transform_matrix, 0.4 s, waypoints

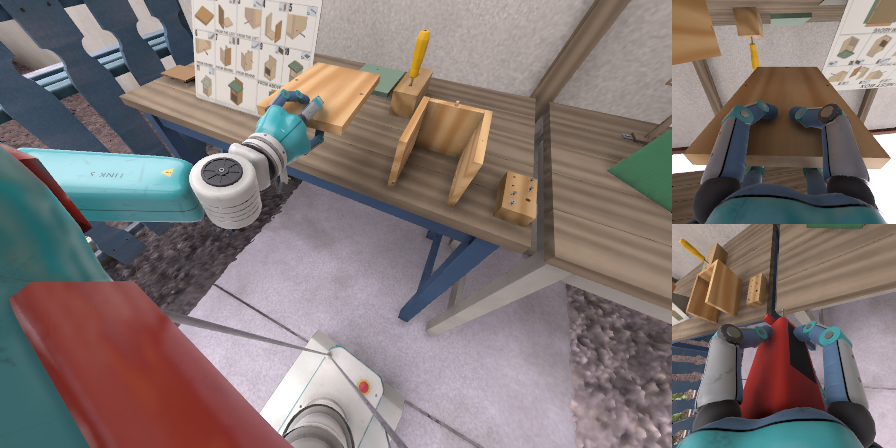R 378 -329 1022, 72 41 -56, -39 -43 -81, 34, tips 0 -24 122, 22 0 122, 0 23 122, -25 0 122. L 421 297 1025, 98 21 -2, -17 72 -68, 17, tips 0 17 121, 18 0 123, 0 -13 122, -13 0 123. Base. Head 35 55. Camera 135 41 1227, 47 33 -82, 57 -82 0
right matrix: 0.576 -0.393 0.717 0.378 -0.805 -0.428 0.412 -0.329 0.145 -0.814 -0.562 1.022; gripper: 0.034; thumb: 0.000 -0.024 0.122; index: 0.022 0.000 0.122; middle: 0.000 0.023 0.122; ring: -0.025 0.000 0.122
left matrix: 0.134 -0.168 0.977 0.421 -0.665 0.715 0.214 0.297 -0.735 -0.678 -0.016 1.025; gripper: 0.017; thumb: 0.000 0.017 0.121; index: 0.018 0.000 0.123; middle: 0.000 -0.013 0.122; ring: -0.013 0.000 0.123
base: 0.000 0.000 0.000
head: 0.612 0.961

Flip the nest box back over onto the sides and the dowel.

right matrix: 0.576 -0.392 0.717 0.378 -0.805 -0.428 0.412 -0.329 0.145 -0.814 -0.562 1.023; gripper: 0.019; thumb: 0.000 0.014 0.090; index: -0.025 0.000 0.073; middle: 0.000 -0.025 0.073; ring: 0.024 0.000 0.071
left matrix: 0.149 -0.123 0.981 0.441 -0.688 0.700 0.192 0.244 -0.710 -0.704 0.019 1.048; gripper: 0.002; thumb: 0.000 -0.016 0.094; index: -0.029 -0.001 0.063; middle: 0.000 0.032 0.064; ring: 0.030 -0.002 0.067
